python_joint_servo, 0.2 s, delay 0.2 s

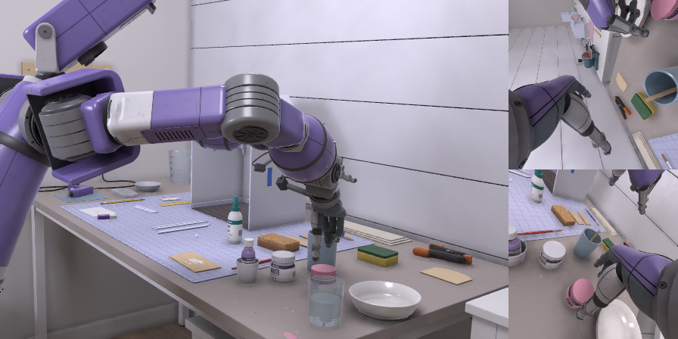R joints -43 128 47 85 110 -25 -8, 608 -272 108, 0 0 -100, 87 50 0, 67, tips 15 -7 124, 18 102 125, 5 49 100, -10 38 85. L joints 116 -5 -92 47 46 -30 -21, 758 -144 242, 84 17 -51, -19 98 0, 71, tips 15 12 123, 15 -104 124, 7 -44 74, -10 -40 66. Torso joints 388. Camera -282 -1177 482, 60 79 -16, 80 -60 3
right.servo_j([-0.756, 2.238, 0.816, 1.491, 1.915, -0.435, -0.137])
right.gripper.move(0.067)
right.move_thumb(0.015, -0.007, 0.124)
right.move_index(0.018, 0.102, 0.125)
right.move_middle(0.005, 0.049, 0.100)
right.move_ring(-0.010, 0.038, 0.085)
left.servo_j([2.033, -0.087, -1.606, 0.818, 0.795, -0.517, -0.374])
left.gripper.move(0.071)
left.move_thumb(0.015, 0.012, 0.123)
left.move_index(0.015, -0.104, 0.124)
left.move_middle(0.007, -0.044, 0.074)
left.move_ring(-0.010, -0.040, 0.066)
torso.move(0.388)

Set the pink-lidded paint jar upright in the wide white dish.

right.gripper.move(0.096)
right.move_thumb(0.015, -0.011, 0.123)
right.move_index(0.021, 0.105, 0.124)
right.move_middle(0.004, 0.106, 0.124)
right.move_ring(-0.012, 0.105, 0.122)
left.move_thumb(0.016, 0.012, 0.123)
left.move_index(0.015, -0.105, 0.124)
left.move_ring(-0.010, -0.040, 0.065)
